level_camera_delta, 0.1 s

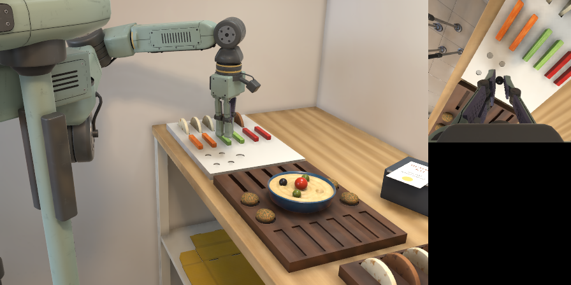R 40 422 1128, 0 100 0, 55 0 84, 16. Base. Camera 517, 1 38 93, 100 -2 0

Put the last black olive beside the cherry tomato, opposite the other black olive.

R528482461500500500498 B500500500
